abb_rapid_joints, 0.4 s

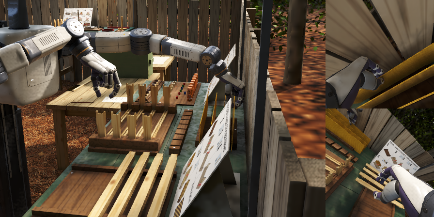R joints 99 45 -79 127 -109 88 -110, 472 -104 255, 0 -1 -100, 98 20 0, 29, tips 15 24 125, 24 69 126, 6 68 125, -10 40 66, -21 39 59. L joints 93 29 -109 37 90 -47 26, 801 359 119, 0 0 -100, -98 -21 0, 0, tips 15 -40 124, 24 -53 125, 6 -53 125, -10 -40 60, -21 -38 54. Torso joints 682. Base. Camera 1124 -1193 603, -36 88 -30, 92 38 0
T_ROB_R: MoveAbsJ [98.6,44.6,-78.6,127.0,-109.4,88.1,-110.0], vmax, fine, tool0;
T_ROB_R: g_MoveTo 29.4;
T_ROB_R: Set_thumb [14.6,24.4,124.8];
T_ROB_R: Set_index [24.0,69.1,125.6];
T_ROB_R: Set_middle [6.0,68.4,124.9];
T_ROB_R: Set_ring [-9.7,40.3,65.6];
T_ROB_R: Set_little [-21.4,38.7,59.2];
T_ROB_L: MoveAbsJ [92.7,28.5,-108.6,36.9,89.7,-47.2,26.4], vmax, fine, tool0;
T_ROB_L: g_MoveTo 0.0;
T_ROB_L: Set_thumb [15.0,-40.5,123.9];
T_ROB_L: Set_index [24.0,-52.6,125.5];
T_ROB_L: Set_middle [6.2,-53.0,124.6];
T_ROB_L: Set_ring [-9.8,-39.6,59.6];
T_ROB_L: Set_little [-20.6,-37.7,54.0];
Set_torso [682.1];
Set_base [0.0,0.0,0.0];

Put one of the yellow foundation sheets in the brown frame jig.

T_ROB_R: MoveAbsJ [98.6,44.6,-78.6,127.1,-109.5,88.1,-110.0], vmax, fine, tool0;
T_ROB_R: g_MoveTo 29.2;
T_ROB_R: Set_thumb [14.7,24.4,124.9];
T_ROB_R: Set_middle [5.9,69.1,125.0];
T_ROB_R: Set_ring [-9.8,40.4,65.6];
T_ROB_R: Set_little [-21.2,38.7,59.2];
T_ROB_L: MoveAbsJ [101.2,29.6,-108.9,39.4,91.5,-54.8,25.2], vmax, fine, tool0;
T_ROB_L: Set_thumb [17.1,-59.5,115.8];
T_ROB_L: Set_index [21.3,-42.8,121.5];
T_ROB_L: Set_middle [5.4,-44.3,120.1];
T_ROB_L: Set_ring [-10.0,-39.9,59.2];
T_ROB_L: Set_little [-19.9,-37.6,54.1];
